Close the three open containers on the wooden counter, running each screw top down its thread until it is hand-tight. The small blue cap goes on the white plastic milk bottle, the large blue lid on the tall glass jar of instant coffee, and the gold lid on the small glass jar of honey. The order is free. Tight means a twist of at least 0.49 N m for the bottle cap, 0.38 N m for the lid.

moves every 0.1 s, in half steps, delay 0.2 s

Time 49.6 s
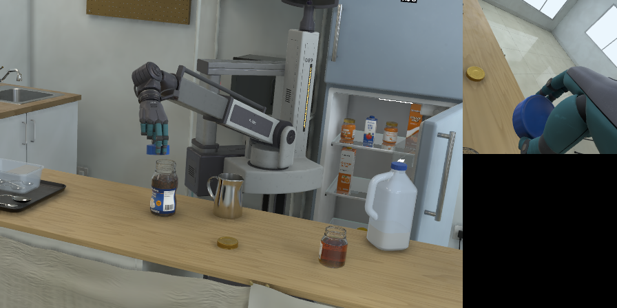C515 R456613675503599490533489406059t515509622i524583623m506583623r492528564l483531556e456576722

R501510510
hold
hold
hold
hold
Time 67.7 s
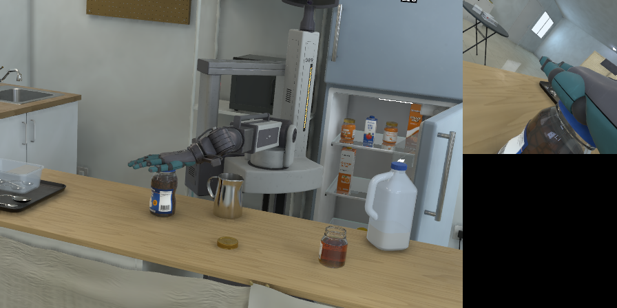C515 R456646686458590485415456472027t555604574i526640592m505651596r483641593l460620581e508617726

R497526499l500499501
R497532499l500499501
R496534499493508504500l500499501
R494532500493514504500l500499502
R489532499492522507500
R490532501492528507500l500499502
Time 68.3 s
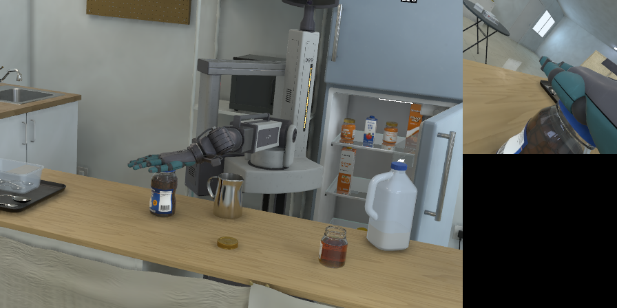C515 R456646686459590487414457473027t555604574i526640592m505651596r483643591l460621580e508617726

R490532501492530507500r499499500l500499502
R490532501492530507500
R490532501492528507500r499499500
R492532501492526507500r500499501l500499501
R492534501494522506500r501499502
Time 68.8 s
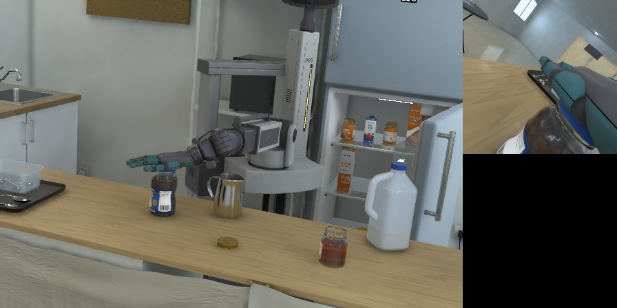C515 R455646687457590496410457490027t555604574i526640592m505651596r482642591l460621580e508617718

R494534500494518506500
Rl499499502
hold
hold
R494534500494510508500r500501499
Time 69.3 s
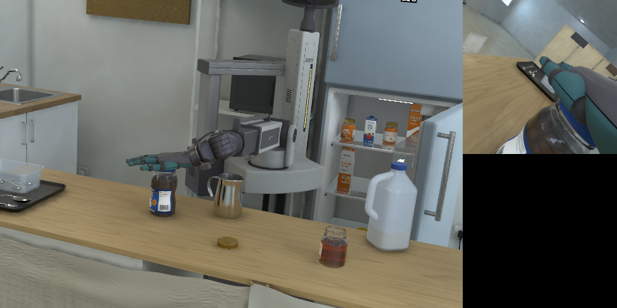C515 R454646688456590501410456502027t555604574i526640592m505651596r483641593l460622579e507617713

R492534501494516508500
R492534501494520508500
R492534501492522509500l500498502
R492534501494520508500
R494534500494516508500
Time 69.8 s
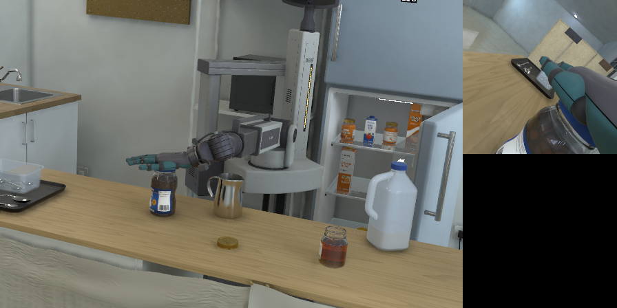C515 R453646689456590505411456509027t555604574i526640592m505651596r483642592l460621580e507617710

R493534498l500498502
Rl500497503
hold
Rl500498502
R495532497
R495522497
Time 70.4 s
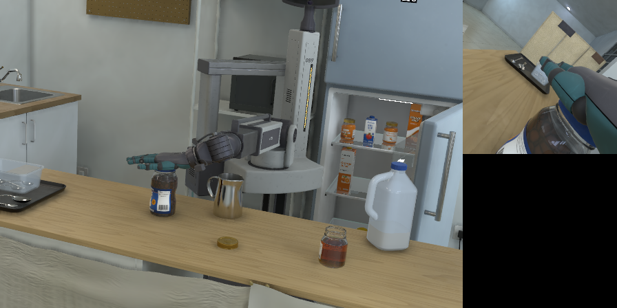C515 R453646689457590507412456515027t555604574i526640592m505651596r483642592l460617584e506617707

R495508497
R495490497
R500472494496502508500l500501500
R523456473499488509500l500502499
R547452451499472511500l500503497
R565466436499460515500
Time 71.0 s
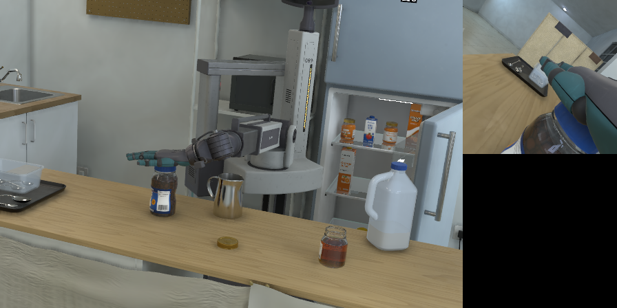C515 R452642688454589506413454516027t555604574i526640592m505651596r483642592l460618584e507615707

R575482429499454517500
R582496429499450515500
R585502432497448511500
R586508442497448505500
R591512449498448501500
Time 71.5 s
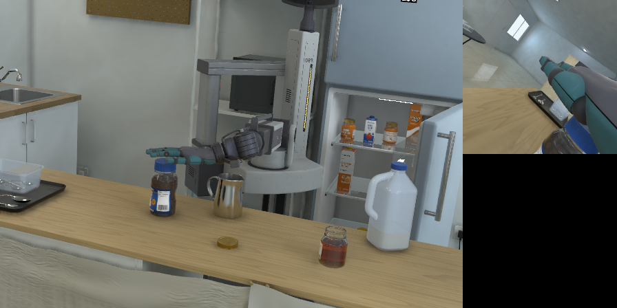C515 R470635671445582486419443484027t555604574i526640592m505651596r483642592l460620581e522614709

R596516458499448498500
R598522465499448498500
R598528472499448496500
R596532479499450496500
R588538486499456498500
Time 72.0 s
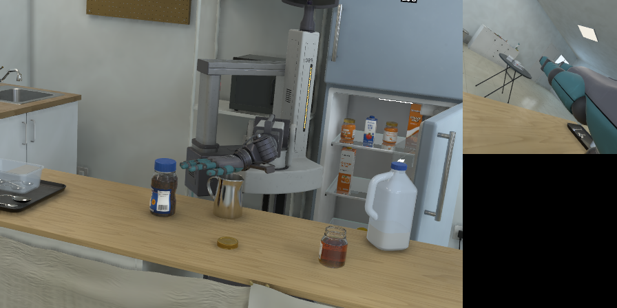C515 R495639659455581463436442450027t556604574i526640592m505651596r483642592l460620581e534618717

R575544490497462499500
R549546494497474499500
R527540498499486498500
R512526498499494498500
hold
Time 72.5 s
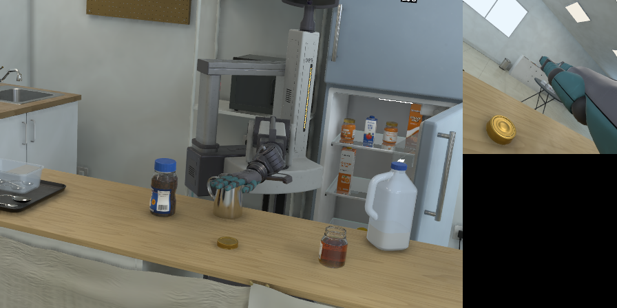C515 R513649656470581450454441433027t556604574i526640592m505651596r483642592l460620581e540626726

hold
hold
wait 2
R497502499
hold
hold
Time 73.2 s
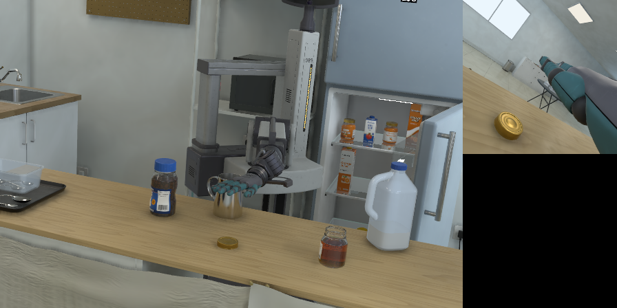C515 R514651656471581449455441433027t556604574i526640592m505651596r483642592l460620581e540628727

hold
Rt503498501i500499502
Rt518481511i500491510m500494506r500492508l500499501
Rt521454529i499480518m501480517r501458525l502483514
Rt500427543i498473521m501469523r505413514l510446520
Rt458413538i498474516m501462519r508406484l517423500
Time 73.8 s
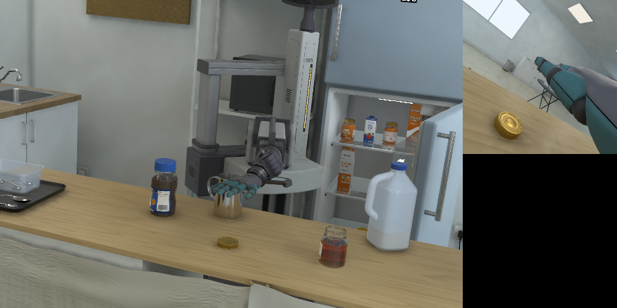C515 R514651656471581449455441433032t566594581i526635598m505647600r483637597l460619582e539629727

Rt444432523m501473511r507433463l518432476
Rt455457504i499490504m501485504
Rt480480497l510492484
Rt491490497r500499497l502498494
R500502494506500500500t495499498i500497502m500496500r500499497l502499496
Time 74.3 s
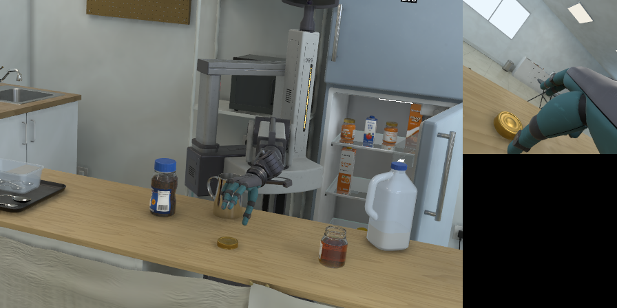C515 R514651656471581449455441433093t521496625i524605618m506606623r491533582l480533576e539629727

R496506487514498497500t497506499i500494502m500492500
R492510477523498492500t499509499i500491503m500490500
R489512468529498486500t500503500i500499500m500498500
R487512462532498481500t500516501i500493502m500491501r500499496l501500498
R487516462533498479500t499502500i500501500m500498500r500500499l500501500
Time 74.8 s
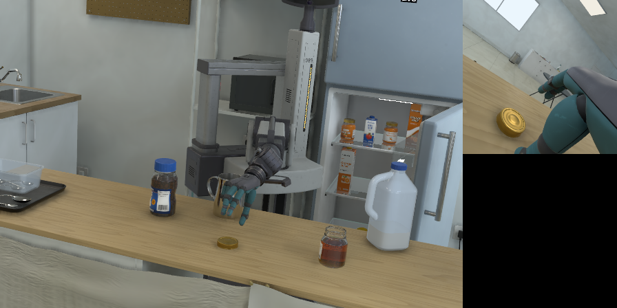C515 R513653653474587459454451426084t515498622i524597621m506597623r491532579l482532570e538626722

R488518464533498479500t500502500i500498501m500497500
R487520466533498479500t500501499i500497500m500499499r500500501
R488528470531498479500t501516499i499490502m500492500r500499497l501499498
R492538477530500482500t500498500i500499501m500500499r500499500l501500501
R495540485523500486500m500502500
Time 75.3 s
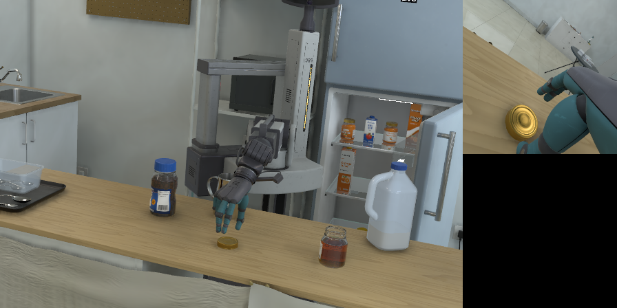C515 R510658645492599487449484415073t515505622i524593622m506593623r491532578l481533570e529617703

R498528494512500492500t499490500r500500501
R499516498
hold
hold
hold
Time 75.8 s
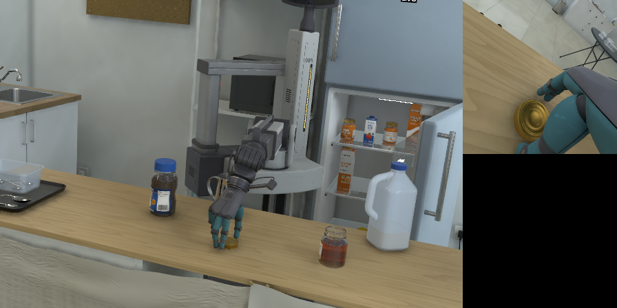C515 R510666643501600500449500414076t515502622i524593622m506593623r491531578l482532570e524618693

hold
R500502500
R501504502501500502500
R499508504
R501510502
R500510500
R502500499
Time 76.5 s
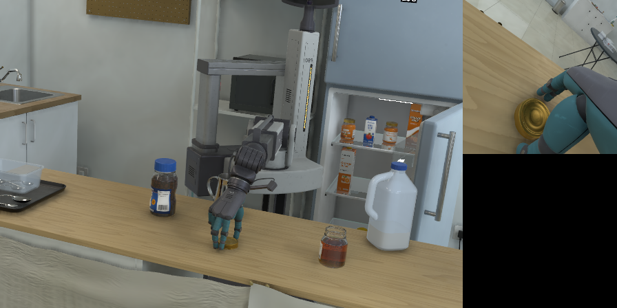C515 R510666643500600500449500414076t515502622i524593622m506593623r491531578l482532570e524619693

hold
hold
hold
R499500498
hold
Rt500503500i500498501m500498500
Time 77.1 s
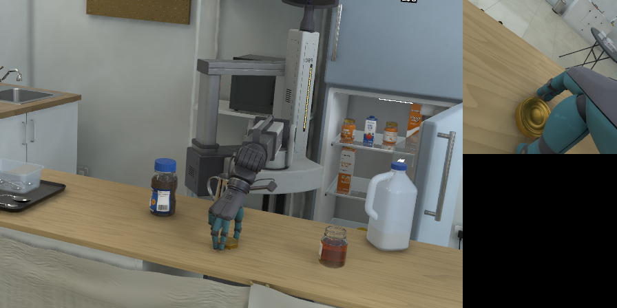C515 R509667643500600500449500414077t515502622i524593622m506593623r491531578l482532570e524620693

R502500499t500506500i500495501m500495500
R504500499
Ri500495501m500495500
Ri500497500m500495500
Rt500502500i500498500m500495500
Rt500503500m500495500
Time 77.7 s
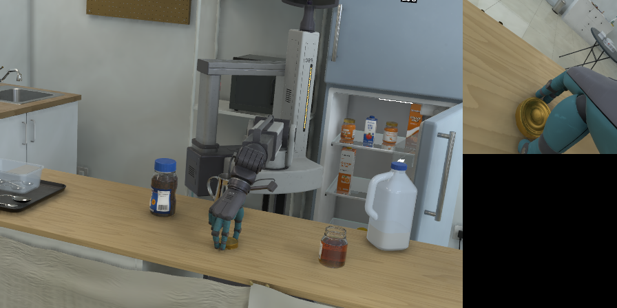C515 R510667643500600500449500414066t515507622i524587623m506588623r491531578l482532570e524620693

Rt500503500i500498500m500495500
Rt500504500i500497500m500495500
Rt500504500i500497500m500495500
Rt500504500i500497500m500495500
R502494499t500499500i500497500m500500499
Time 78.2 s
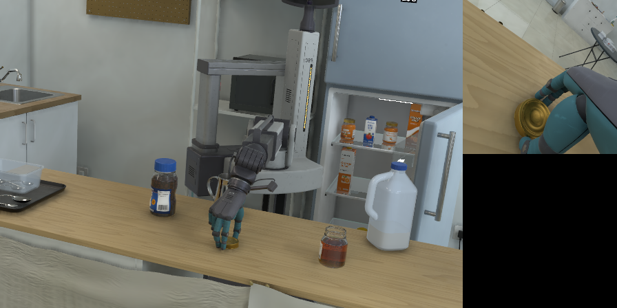C515 R510667643500600500449500414058t515510622i523584623m506580623r491531578l482532570e524620693

R506482498496498501500i500497500
R524456490485486507500
R545436483471476514500i500498500
R556442484453472522500i500497500m500501501
R558458485441470526500
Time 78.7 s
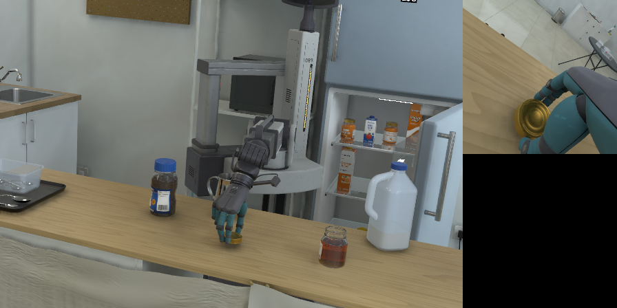C515 R513660642497600493455492411057t515509622i523580623m506580622r491531578l482532570e526617695

R567466480445462518500t500507499i500501500m500498500r500500499l501500500
R575462471457456510500t501514498i500498500m500495499r500499496l501500497
R578460463480452502500t501518497i499494499m500492498l502499496
R580460457502450499500t501514498i499491499r500499496
R579460453527452499500t501514498i499490499m500490498r500499496l502499496
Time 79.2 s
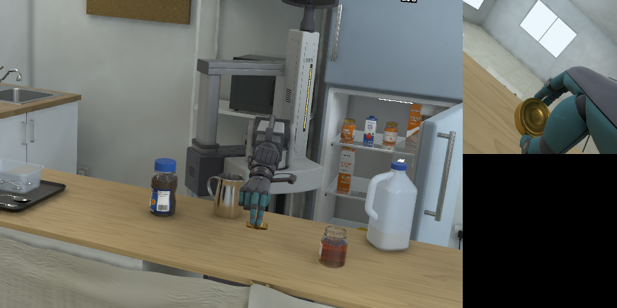C515 R530648635493587451487451414053t515513622i524581623m506581623r491531577l482532568e535622709

R577462453549454503500r500499496l501499496
R577462453559456508500m500491499r500499496l501499496
R578462455559454512500m500492499r500499496l501499496
R577462458544454511500r500499496l501500497
R570464462525458506500r500499496
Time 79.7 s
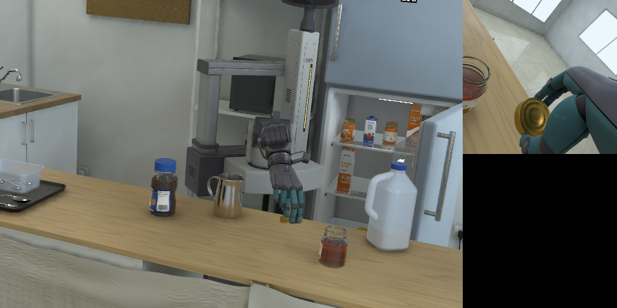C515 R551639625503598483526483405052t515512622i524580623m506579623r492529572l483530562e538603687

R558470472511468503500t500515497r500499496l500501498
R540478480504478501500
R520488491502488499500r500500496l500501498
hold
R502500499
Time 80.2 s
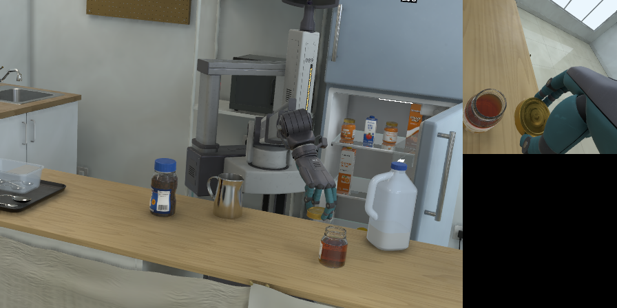C515 R565631619500600500553500415052t515513622i524580623m506580623r492528567l483531558e546589665

Rr500501497
R502502499500498500500
R508502504498492501500
R515502508498482501500
R523504511500474500500
R527506512500468500500
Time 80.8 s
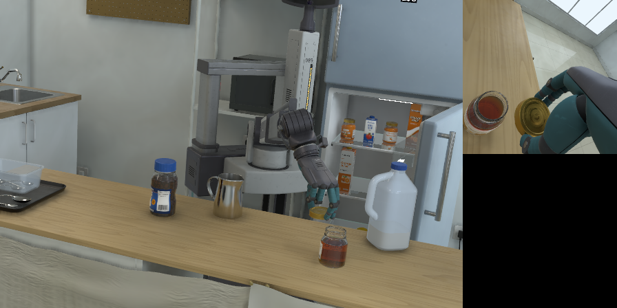C515 R567632619500600500557500418052t515513622i524580623m506580623r492529564l483531556e547589664

R530506515500466500500
R530506515499464498500
R530508515501464497500
R530514513502466499500
R525530513500472500500
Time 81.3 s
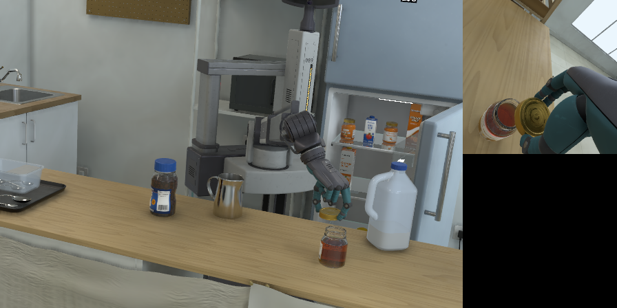C515 R574633623500600499579499438052t515513622i524580623m506580623r492529564l483531556e549590662

R518542509500480500500
R508538504
R503526501502496499500
R500518500
R500514500500500500500
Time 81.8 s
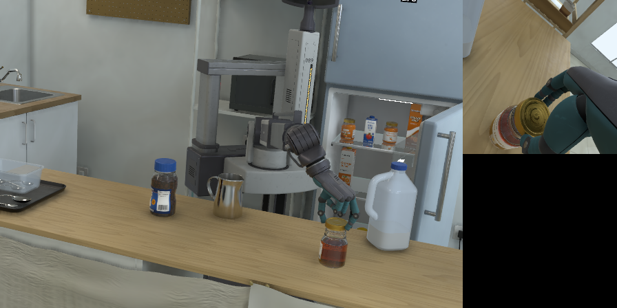C515 R578641626500600500589500454052t515513622i524580623m506580623r492529564l483531556e551596659

R500512500
R500508500
hold
hold
hold
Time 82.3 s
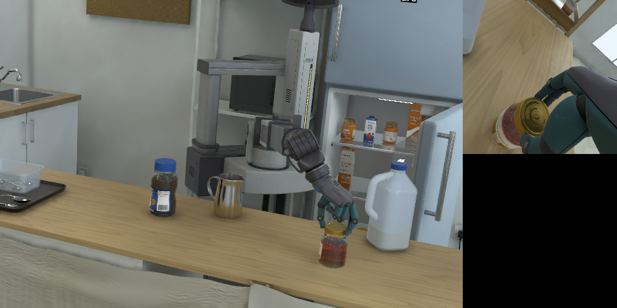C515 R578644626500600500589500454052t515513622i524580623m506580623r492529564l483531556e551600659

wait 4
Rt501521496i499490500m500489498l501500502
R500506500t503534490i498483498m499483495r500500499
R500512500t504540487i498479498m499479494
R500514500t504541486i498477497m499477494l500500501
R499516498
R499518498m500477493
R499518496500504500500
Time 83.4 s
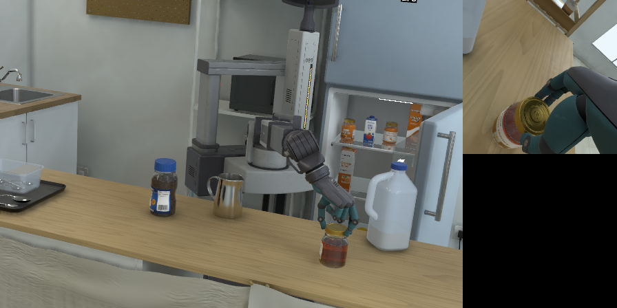C515 R579645626500600499589499454050t516515622i524581623m506579623r492529565l483531557e551601660

R499520496500518500500
R499520498503536501500
R499520498503556501500
R499520498501570502500
R499520498501576502500
